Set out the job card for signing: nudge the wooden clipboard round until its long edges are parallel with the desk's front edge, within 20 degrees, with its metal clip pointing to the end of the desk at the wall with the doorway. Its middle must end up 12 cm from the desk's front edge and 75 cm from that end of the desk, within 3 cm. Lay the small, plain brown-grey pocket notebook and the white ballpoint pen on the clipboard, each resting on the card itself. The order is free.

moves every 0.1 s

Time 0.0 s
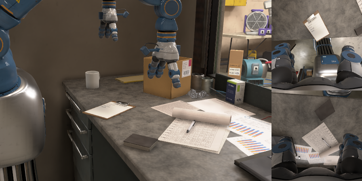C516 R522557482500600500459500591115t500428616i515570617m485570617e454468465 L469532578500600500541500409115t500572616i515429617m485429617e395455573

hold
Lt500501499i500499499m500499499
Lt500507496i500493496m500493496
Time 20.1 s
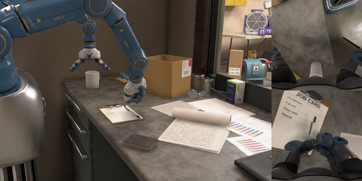C516 R495601561491590543570475567000t500490608i515507611m486507611e463497497 L440580618500600500402500482115t500591600i515409603m485410604e387472601

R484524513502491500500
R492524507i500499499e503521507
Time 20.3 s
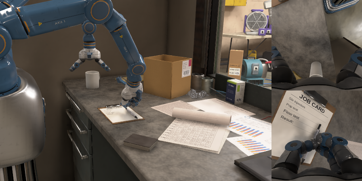C516 R492607564488589544566474570000t500491607i515507611m485507611e464501498 L440580618500600500402500482115t500591600i515409603m485410604e387472601

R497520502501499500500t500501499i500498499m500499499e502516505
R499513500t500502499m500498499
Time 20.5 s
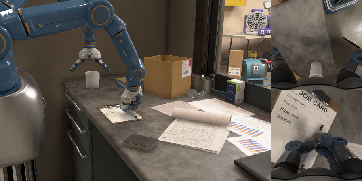C516 R492611564488589544566474570000t500491607i515506611m485507611e464505500 L440580618500600500402500482115t500591600i515409603m485410604e387472601

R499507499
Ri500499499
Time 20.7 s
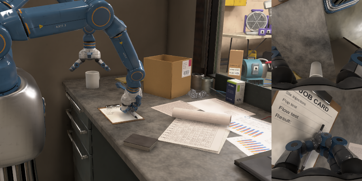C516 R492612564488589544566474570000t500492606i515506611m485506611e465506500 L440580618500600500402500482115t500591600i515409603m485410604e387472601

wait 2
Rt500497504i500503503m500503503
R499500499t500475515i500527512m500526512
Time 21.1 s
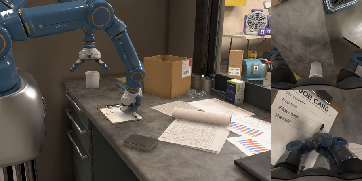C516 R492612564489589544566474570000t500492607i515506611m485506611e465506500 L440580618500600500402500482115t500591600i515409603m485410604e387472601

R499499499t500450514i500553510m500554510
R499499499t500443510i500559504m500559504
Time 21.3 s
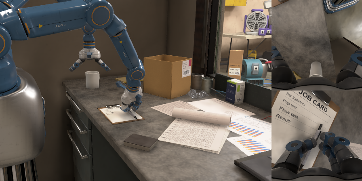C516 R492610564489589545566473570018t500483615i515524620m485524621e464505499 L440580617500600500402500482115t500591600i515409603m485410604e387472601

R498500499t500444500i500546497
R498497497t500454492i500527494m500527494
